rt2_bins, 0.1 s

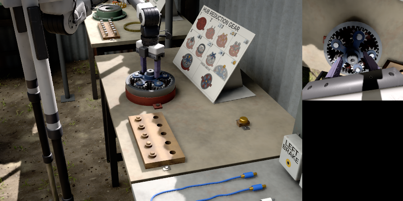R 522 -170 98, 0 0 -100, 28 -96 0, 62. Base. Camera -103 -1331 726, 41 76 -50, 88 -48 -1

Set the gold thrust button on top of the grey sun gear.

0 131 123 135 128 128 128 111 128 128 128
